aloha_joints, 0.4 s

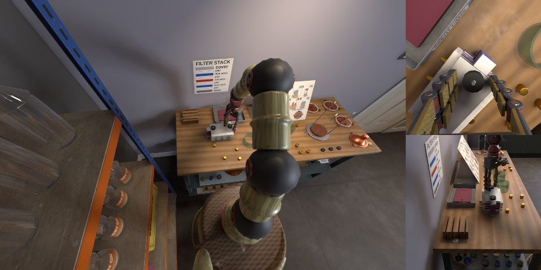R joints 23 20 34 86 0 40 38, 568 -223 114, -1 1 -100, -88 -48 1, 52. Torso joints 268. Base. Camera 45 164 927, 52 -19 -83, -34 -94 0
[0.398, 0.357, 0.589, 1.501, 0.009, 0.704, 0.663, 0.40, 0.268, 0.000, 0.000, 0.000]

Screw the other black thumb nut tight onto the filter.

[0.398, 0.333, 0.581, 1.512, 0.009, 0.725, 0.661, 0.40, 0.268, 0.000, 0.000, 0.000]
